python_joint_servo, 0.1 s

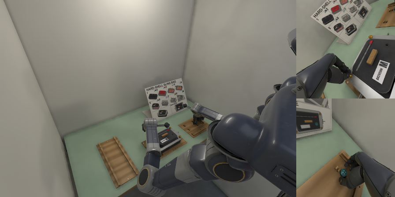R joints 27 29 -36 60 -21 -79 85, 534 -358 819, 0 0 -100, 25 -97 0, 23, tips 15 21 124, 15 74 125, 6 43 74, -10 41 66, -22 39 60. L joints 32 41 -70 73 37 -52 1, 573 90 879, 0 0 -100, -86 51 0, 0, tips 14 -41 124, 24 -48 125, 6 -50 125, -10 -41 62, -21 -40 56. Torso joints 687. Base. Camera 4 522 1623, 69 -49 -53, -57 -82 3
right.servo_j([0.469, 0.499, -0.632, 1.055, -0.363, -1.381, 1.485])
right.gripper.move(0.023)
right.move_thumb(0.015, 0.021, 0.124)
right.move_index(0.015, 0.074, 0.125)
right.move_middle(0.006, 0.043, 0.074)
right.move_ring(-0.010, 0.041, 0.066)
right.move_little(-0.022, 0.039, 0.060)
left.servo_j([0.566, 0.707, -1.222, 1.268, 0.643, -0.905, 0.020])
left.gripper.move(0.000)
left.move_thumb(0.014, -0.041, 0.124)
left.move_index(0.024, -0.048, 0.125)
left.move_middle(0.006, -0.050, 0.125)
left.move_ring(-0.010, -0.041, 0.062)
left.move_little(-0.021, -0.040, 0.056)
torso.move(0.687)
base.move(0.000, 0.000, 0.000)

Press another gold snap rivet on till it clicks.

right.servo_j([0.463, 0.506, -0.632, 1.039, -0.358, -1.377, 1.488])
right.gripper.move(0.024)
right.move_thumb(0.015, 0.020, 0.124)
right.move_index(0.016, 0.073, 0.125)
right.move_ring(-0.010, 0.040, 0.065)
right.move_little(-0.021, 0.039, 0.059)
left.servo_j([0.560, 0.697, -1.225, 1.233, 0.645, -0.876, 0.003])
left.move_thumb(0.015, -0.051, 0.120)
left.move_index(0.023, -0.046, 0.124)
left.move_middle(0.006, -0.046, 0.122)
left.move_ring(-0.010, -0.041, 0.061)
left.move_little(-0.021, -0.039, 0.056)
